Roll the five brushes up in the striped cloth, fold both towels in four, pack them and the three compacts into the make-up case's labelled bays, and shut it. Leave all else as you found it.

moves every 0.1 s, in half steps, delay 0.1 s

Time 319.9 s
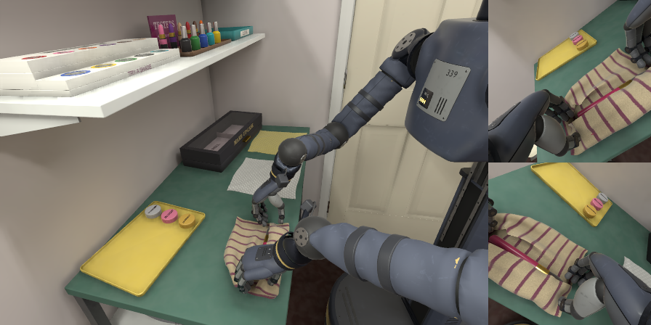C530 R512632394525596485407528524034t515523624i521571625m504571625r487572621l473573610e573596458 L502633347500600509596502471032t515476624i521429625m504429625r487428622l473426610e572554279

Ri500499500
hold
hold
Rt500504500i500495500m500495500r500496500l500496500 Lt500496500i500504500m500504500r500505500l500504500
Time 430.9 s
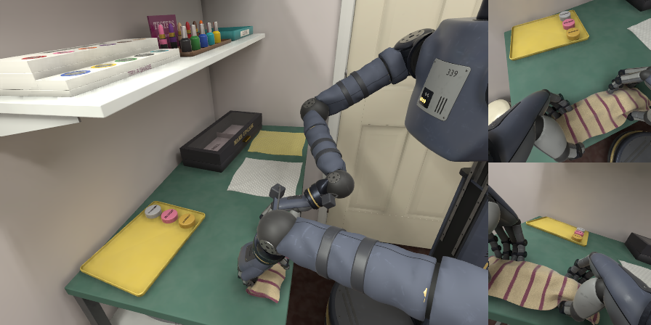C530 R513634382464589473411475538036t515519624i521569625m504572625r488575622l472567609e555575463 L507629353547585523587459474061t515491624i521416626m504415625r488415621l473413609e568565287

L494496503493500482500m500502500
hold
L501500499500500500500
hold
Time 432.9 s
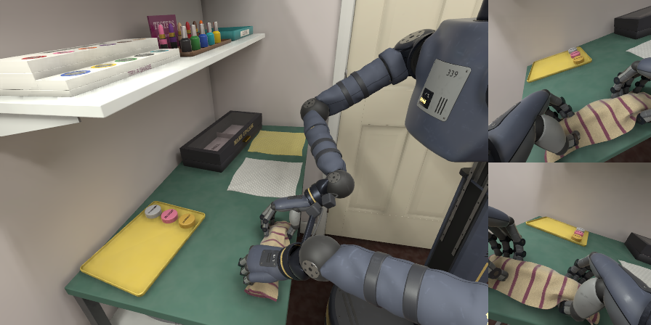C530 R513634382464589473411475538035t515520624i521569625m504572625r488574622l472567609e555576463 L505632354504593537596507471028t515472624i521434625m504423625r488432621l472430609e583567278

hold
hold
hold
R504500501499490493500t500499500i500502500m500500501r500501500l500502501
R508500503499480487500t500494501i500509501m500507501r500507500l500509502
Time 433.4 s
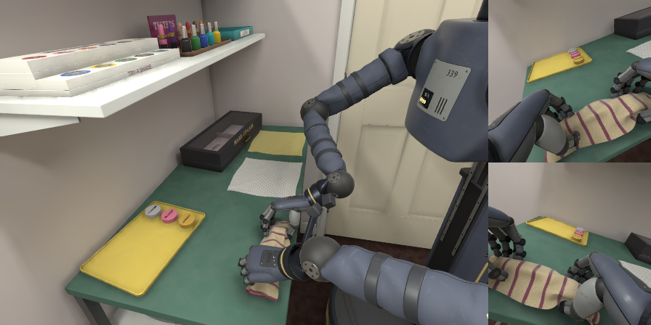C530 R513634382465590473410476537035t515520624i521569625m504572625r488574622l472567609e555575464 L505632354504593537595508471028t515472624i522434625m504424624r488433621l472431610e583567278

R508500503499484487500t500487500i500517500m500511500r500513500l500518501 L500506500
R506500500t500486500i500518500m500510500r500514500l499521499
R504500499t500488499m500512499l501515497e497494500
R506500497500500497500
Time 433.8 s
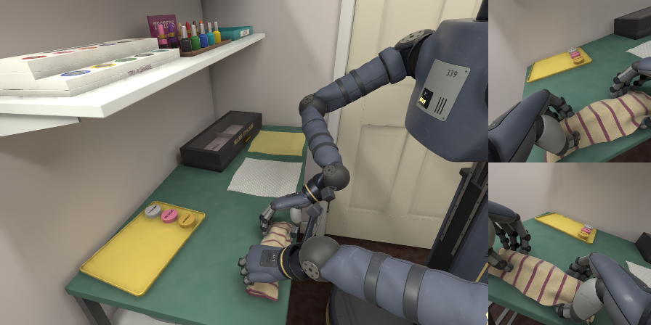C530 R515634382473591469406482529058t515510625i521584626m504581626r488586622l471584611e554574468 L505632354504593537595508471028t515472624i522434625m504424624r488433621l472431610e583567278

R506502497499500496500l501503499
R504500499499500496500t500499500l501500501
R506500500499500496500
R504500499499500496500t500501500l501500500
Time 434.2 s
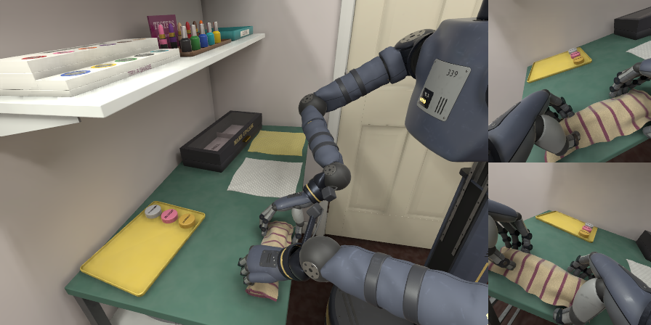C530 R517634382476592469405485529071t515503624i521589626m504590625r488590622l472591608e554573468 L505632354504593537595508471028t515472624i522434625m504424624r488433621l472431610e583567278

R504500499499500496500l500502499
R503498500497500494500l499503499
R500496500497500489500
R497494500496500482500
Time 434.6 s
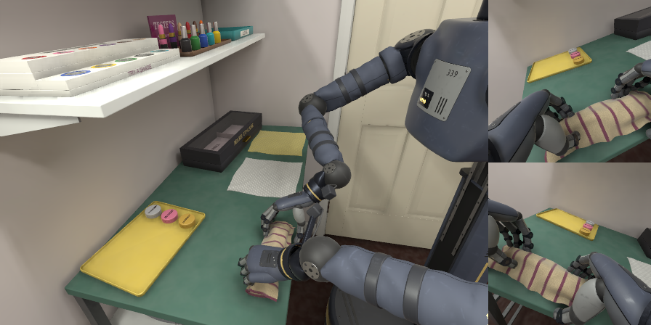C530 R518634382479592467405488529070t515504624i521589626m504590625r488590622l473590609e554573468 L505632354504593537595508471028t515472624i522434625m504424624r488433621l472431610e583567278

R496490501493500476500
R494490503491500472500e493480516
R493488501490500470500e492478514
R492488503490500470500
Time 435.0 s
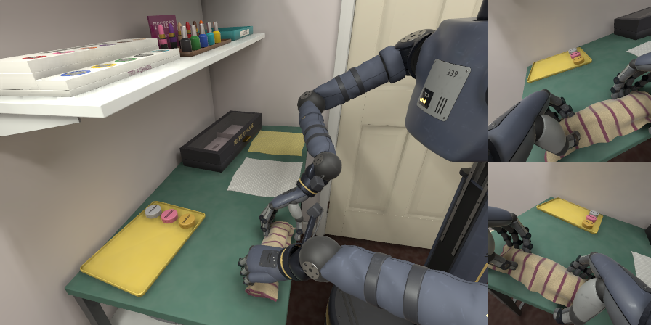C530 R517632382497593462405508529070t515504624i521589626m504590625r488590622l473590609e553569472 L505632354504593537595508471028t515472624i522434625m504424624r488433621l472431610e583567278

R492490503491500469500
R492490503491500469500
R489490503491500469500
R489490503490500468500
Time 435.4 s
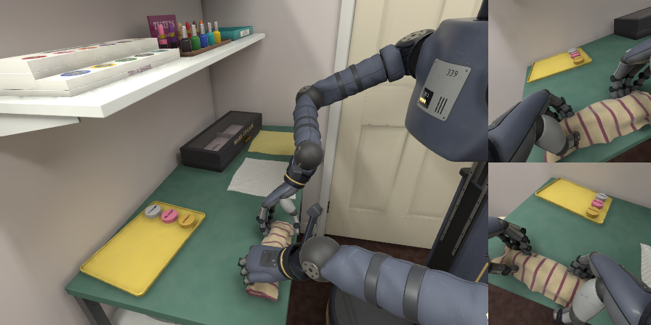C530 R517630382515589457409529528070t515504624i521589626m504590625r488590622l473590609e552567474 L505632354504593537595508471028t515472624i522434625m504423624r488433621l472431610e583567278

R489492503490500468500
R492492503491498472500
R496496501496498482500e496492499
R497498500499500493500
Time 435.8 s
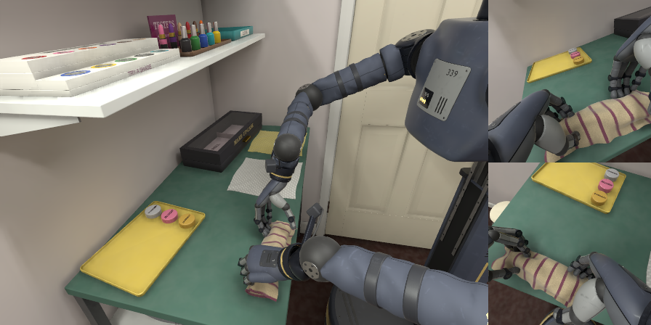C530 R515627382534580451418551525070t515504624i521589626m504590625r488590622l473590609e552566474 L504632354504593537595508471028t515472624i522434625m504423624r488433621l472431610e583567278

hold
Rm500499500
hold
R500502500501500504500t500507500i500495500m500494500r500495500l500495500
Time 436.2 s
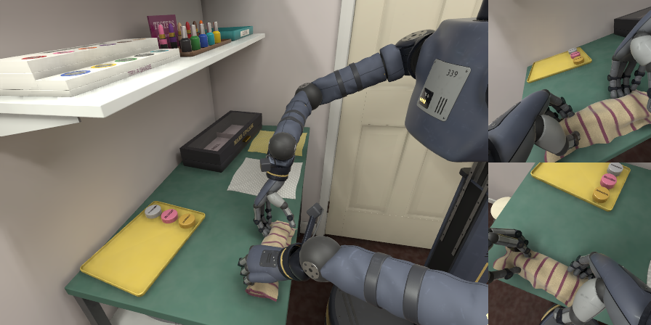C530 R515627382537579450419553525070t515504624i521589626m504590625r488590622l473590609e551565474 L505632354504593537595508471029t515472624i522434625m504423624r488433621l472431610e583567278

R503506500504500516500t500513500i500489500m500488500r500489500l500489500
R504510499509500525500t500513500i500489500m500488500r500489500l500490500
R504512499509500531500t500511500i500489500m500501500r500488500
R504512499509500534500t500505500i500493500m500502500l499497499
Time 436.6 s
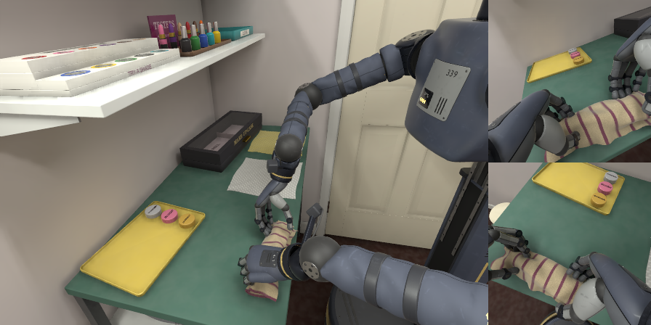C530 R515628383528584453414544526051t515515624i521580626m504581625r488581622l473580610e551566474 L505632354504593537595508471029t515472624i522434625m504423625r488433621l472431610e583567278

R504512499510500535500i500498500m500498500l500496500
R504512499510500532500t500504499i500498499m500493499r500498499l500496500e501506490
R501510499510500530500t500505499i500498499m500492499r500498499l500496500e500506489
R499508499507500527500i500497499l500497500e501508487
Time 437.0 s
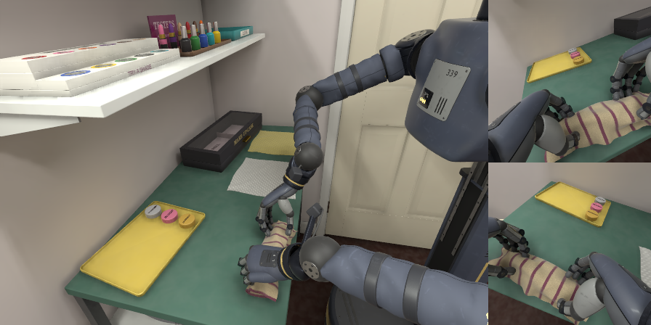C530 R515631383504592460406516529040t515521624i521574625m504578625r488574621l473575609e552568472 L505632354504593537595508471029t515472624i522434625m504423625r488433621l472431610e583567278

R499508501506502523500t500505500i500497500m500496500l500497500
R497506503504500518500t500506499i500497500m500497500
R496504501504500513500t500507499i500496500m500497500l500498500
R496504499504500510500t500508499i500495500m500496500l500497500
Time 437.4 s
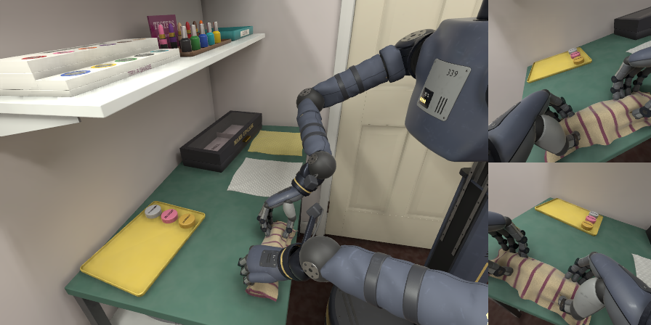C530 R514632383490593464404501529033t515524624i521571625m504574625r488573621l473572609e553569471 L504632354503593537595508471028t515472624i522434625m504424624r488433621l472431610e583567278

R497504500501500507500
R497504500501500504500t501508499m500496500
Rt501507499i500496499m500496500l500497500
R500504500t501505499
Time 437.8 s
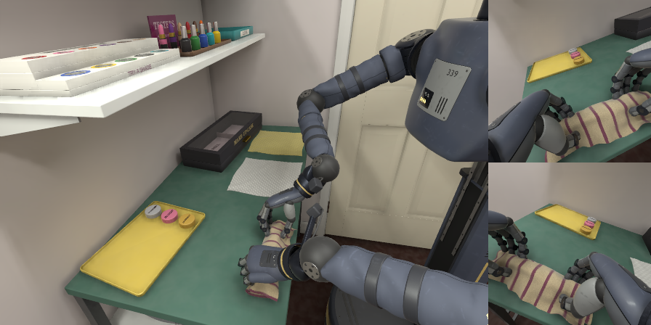C530 R513632383485593466404495529027t515528623i521568625m504572625r488573621l472569609e553570470 L504632354503593537595508471028t516472624i522434625m504424624r488433621l472431610e583567278

Rt500503500i500497500l500497500
Rt500501500i500498500
Rt500501500i500499500r500501500
Rt500501500l500499500
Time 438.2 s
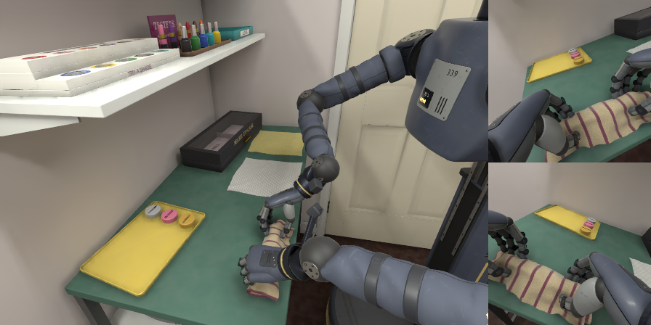C530 R513632383484593466404495529028t515527624i521568626m504571625r488573621l472566609e553570470 L504632354503593537595508471028t515472624i522434625m504424624r488433621l472431610e583567278

Rt500501500
Rt499500500
hold
Rm500498500r500501501
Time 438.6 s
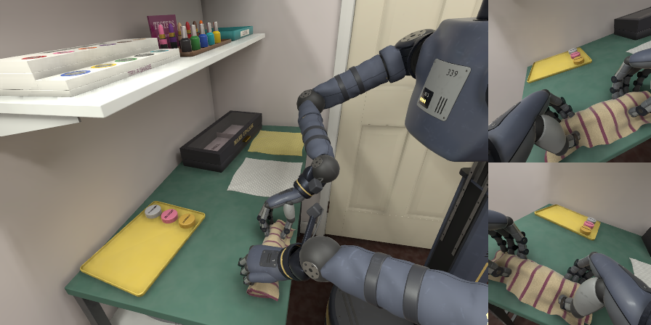C530 R513632383485593466404495529028t515526624i521568625m504571625r488574621l472565609e553570470 L504632354503593537595508471028t515472624i522434625m504424624r488433621l472431610e583567278

hold
Rt500501500 Ll500501500
hold
Rr500499500
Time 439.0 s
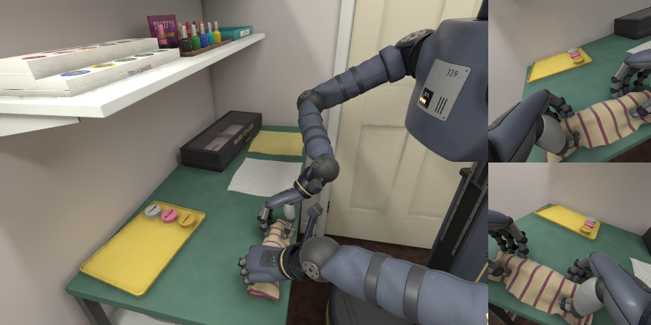C530 R513633383485593466404495529029t515525624i521568625m504571625r488575622l472565609e553570470 L504632354503593537595508471028t515472624i522434625m504424624r488433621l472431610e583567278

hold
Rt500501500
hold
hold
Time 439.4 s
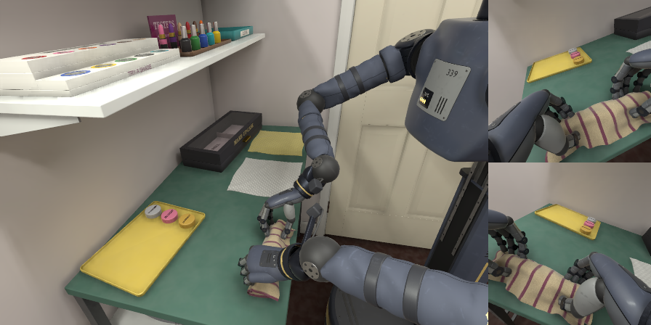C530 R513633383485593466404495529030t515524625i521568625m504570625r488574622l472565609e553570470 L504632354503593537595508471028t515472624i522434625m504424624r488433621l472432610e583567278

Rr500499500
hold
hold
hold
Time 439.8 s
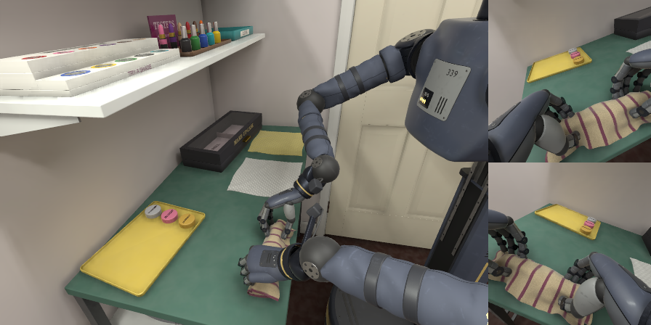C530 R513633383485593466404495529030t515524625i521568625m504571626r488573622l472565609e553570470 L504632354503593537595508471028t515472624i522434625m504424624r488433621l472432610e583567278

Rr500499500
hold
hold
hold
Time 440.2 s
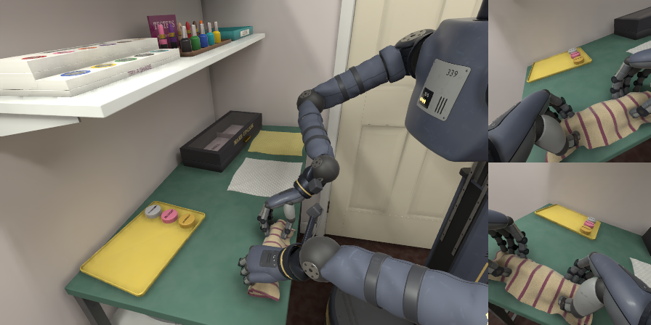C530 R513633383485593466404495529030t515524625i521568625m504571626r488572622l472565609e553570470 L504632354503593537595508471028t515472624i522434625m504424624r488433621l472432610e583567278

Rr500499500
hold
hold
hold
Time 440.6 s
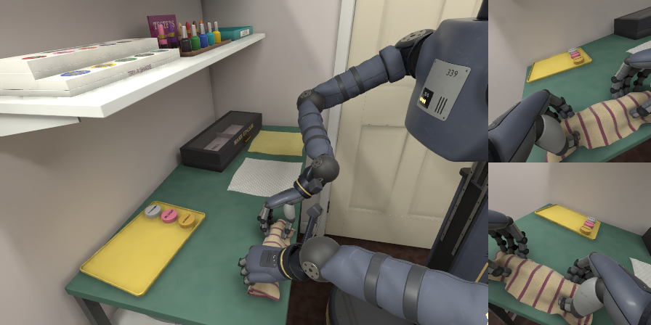C530 R513633383485593466404495529030t515524625i521568625m504571626r488572622l472565609e553570470 L505632354503593537595508471028t515472624i522434625m504424624r488433621l472432610e583567278

Rr500499500
hold
hold
hold
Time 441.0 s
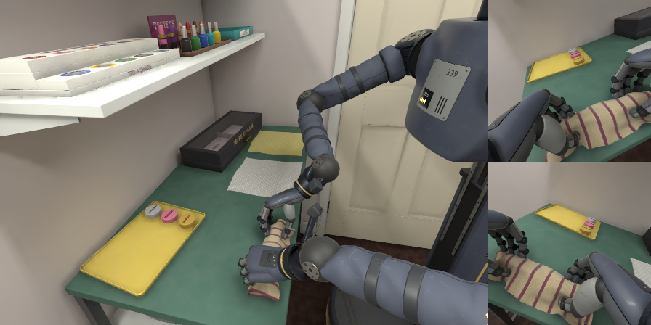C530 R513633383485593466404495529030t515524625i521568625m504570626r488571622l472565609e553570470 L505632354503593537595508471028t515472624i522434625m504424624r488433621l472432610e583567278

hold
hold
Rr500499500
hold
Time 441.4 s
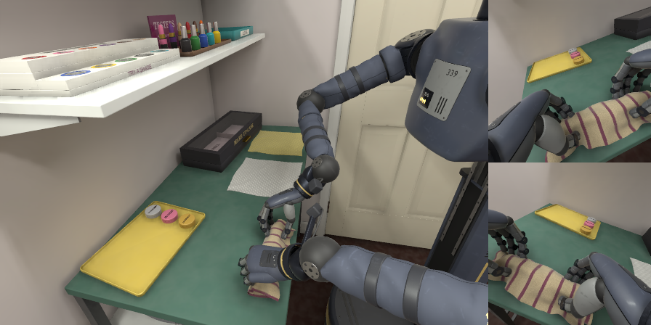C530 R513633383485593466404495529030t515524625i521568625m504571626r488571622l472565609e553570470 L505632354503593537595508471028t515472624i522434625m504424624r488433621l472432610e583567278

hold
hold
Rt500505499i500498500m500497500r500499500
Rt501509498i499496499m500496499r500498499
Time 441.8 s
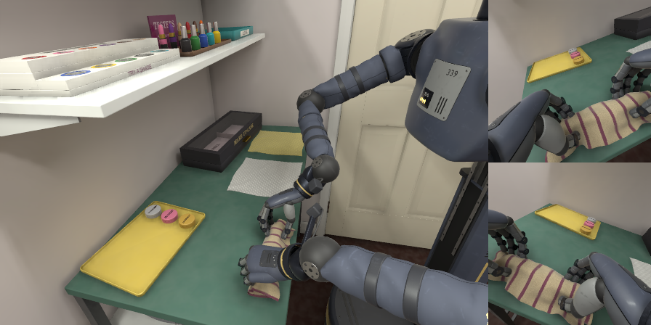C530 R513633383485593466404495529030t515524625i521568625m504570626r488570622l472565609e553570470 L505632354503593537595508471028t515472624i522434625m504424624r488433621l472432610e583567278

Rt501512497i499495499m500495499l500499500
Rt501512497i500494498
Rm500495499
Ri500494499
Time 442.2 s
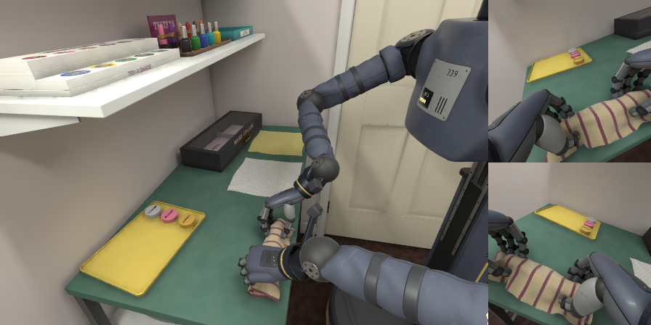C530 R513632383485593466404495529027t515526624i521567625m504570625r488569621l472565609e553570470 L505632354503593537595508471028t515472624i522434625m504424624r488433621l472432610e583567278

hold
hold
hold
hold
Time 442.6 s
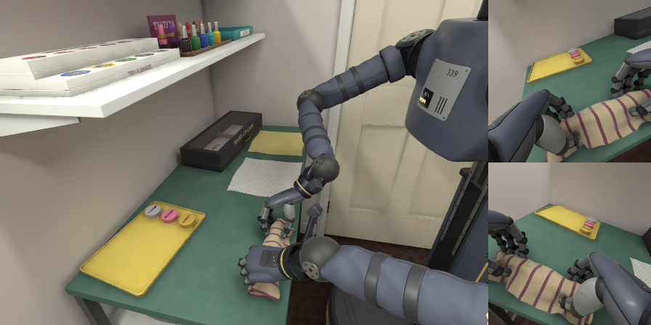C530 R513632383485593466404495529026t515527624i521567626m504570625r488569621l472564609e553570470 L504632354503593537595508471028t515472624i522434625m504424624r488433621l472432610e583567278

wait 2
R500496500501500504500 L500498500500500503500
R499490501503502508500 L500490500501500507500
R496486501504502513500t500509498i500495498 L497486500504500513500
R496484501504500516500t500505499i500496499m500498499 L496482501506500517500r500501500
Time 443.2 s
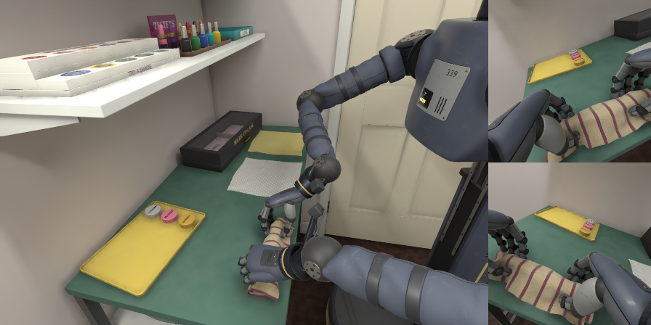C530 R513631383481593467405491529025t515527624i521568626m504568625r488569621l472564609e553570470 L504630354500593538595512471025t516470623i521436625m504424624r488433621l472432610e585567277

R496484501504500518500t500504499i500497499 L496484501507500518500t500498500
R494486503506500520500r500501500e496494490 L494488503506500520500t500497500i499502500
R494490503506500520500 L494492503506500520500t500496500m500501501l500501500
R493490501506500520500 L494492503506500520500t500495499i500503500m500502500r500501500
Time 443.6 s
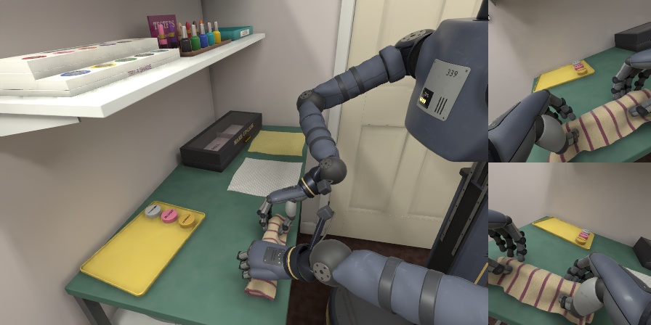C530 R512628384470591471407479529025t515527624i521567625m504568625r488569621l472564609e552570469 L503628354489590541593524472021t516467623i521439624m504424624r488434621l472432610e588568276

R493492501506500520500t500504500 L494492503506500520500t500495498i500503499m500503500r500502500l500502500
R492494503506500520500 L494494503504500518500t499506502i500496501m500502500r500501500l500501500
L496498501503500511500m500510500
Rl500499500 Lt500505502i500498501m500499501r500501500l500501500
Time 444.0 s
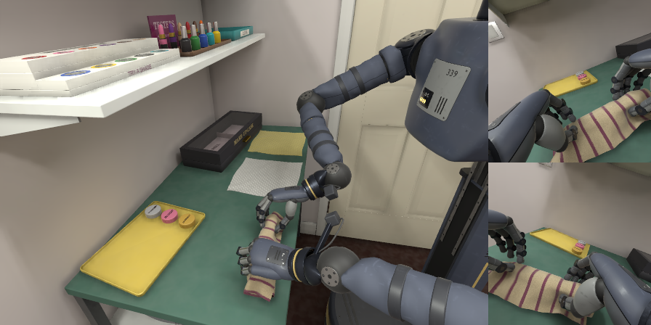C530 R510627384456586475411463527025t515527624i521566625m504568625r488570621l472564609e552570467 L501626355475586545588539473017t515465623i521439624m504427625r488435621l472433610e593574277

Ri500498500 Lt500503501i500498501m500500501r500500501l501500500
Lm500504500
Rt500504499i500497500 Lt500502500r500499500
Rt500504499m500498500l500499500
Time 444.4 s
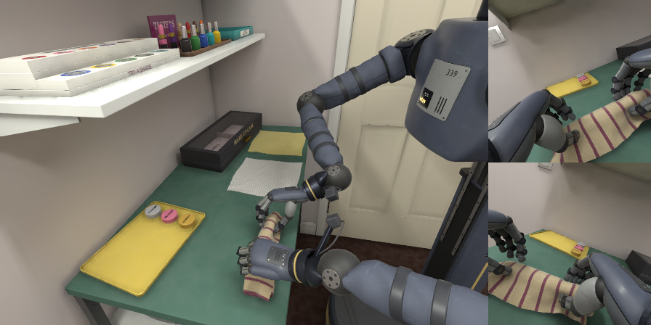C530 R509627384456586475411463527022t515529624i521565625m504567625r488570621l472563609e552570467 L501626355475586545588540473022t515470625i521437626m504429626r488435622l473433610e593574277

Rt500504499i500498499m500498500
Rt500499501i500499500m500497501r500496500l500503500
Rt500500501i500499500m500501500r500494501l500502500
Rt500497501i500502501m500500501r500500501l500503500
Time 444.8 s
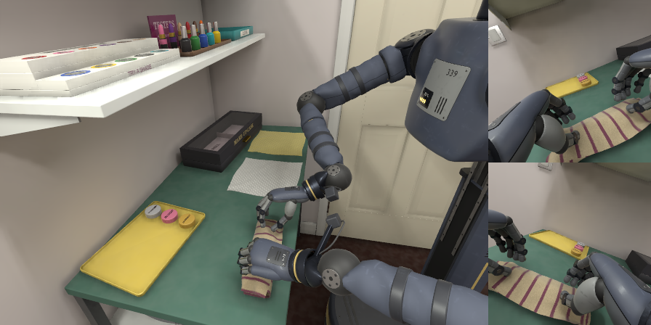C530 R509627384456586475411463527016t515532624i521563625m504564625r488568621l472564609e552570467 L501626355475586545588540473020t515471624i521436626m504436625r488435622l473433610e593574277

R500498500500500497500t500497500i500503500m500502500r500501500l500502500 L500498500500500497500t500506500i500494499m500494500r500494500l500494500
R499496501499500490500t500489501i500511501m500509501r500509501l500507501 L499496504496500490500t500514500i500485499m500486500r500486500l500487500
R497492503497500483500t500478501i500521501m500516501r500513501l500520501 L497494506491500480500t500522500i500478500m500483501r500479500l499478500
R496490504496500479500t500474500i500525500m500520500r500519501l498525499 L497494506491500477500t500522500i500478500m500479500r500482501l500479498
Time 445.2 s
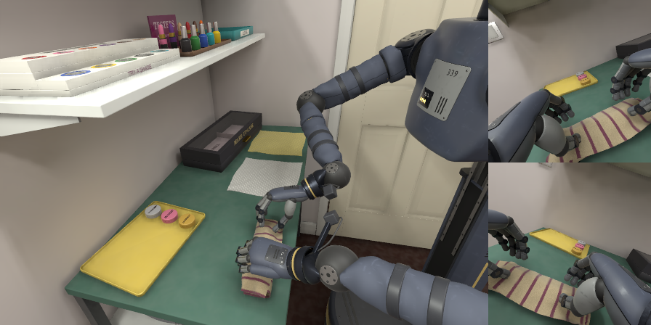C530 R510626384460588474410467528029t515526625i521569626m504570626r488571622l472570610e552570467 L501625356479587544590535473037t515479624i521427625m504427625r488426622l473425610e592572277

R497490503496500479500m500516499l500519497 L497494503491498477500m500485500r500486500
R497490503496500479500m500512499r500512499l501509497 L497494506491498477500
R497492503497500477500e493482510 L497494506491500477500
R493496504497500477500e493480507 L494498506490500476500
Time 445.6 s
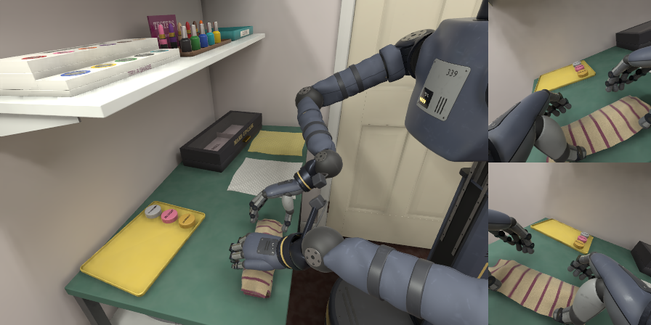C530 R509624385475592471406483529072t515503624i521591625m504589625r488589623l472590609e551567470 L501624356494592538594518472073t515497624i521409625m504409625r488409622l473408608e584567277

R489500503497500477500r500502499 L490500504489500477500
R489502503496500476500 L490500504490500479500
R490502504496500476500 L490502504490500479500
R492500503497500477500 L490500504490500479500
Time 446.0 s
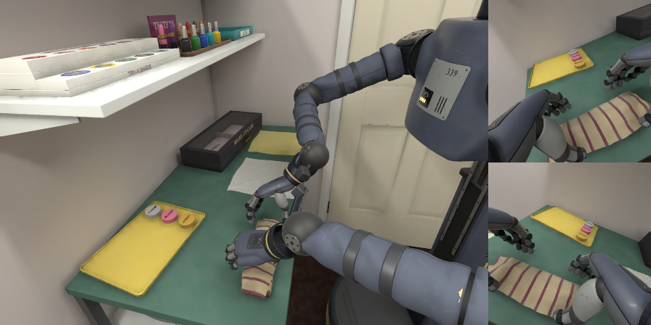C530 R508624385491595469404501529074t515502624i521591625m504591625r488592621l473591609e550564472 L500625357510595531596500471074t515498624i521409625m504409625r488408622l473407608e577565280

R489500503497500477500 L490500504490500479500
R489502503496500476500 L490502504490502479500
R490504504497500477500 L493504504490502479500
R494508503497500483500 L494506503493500484500
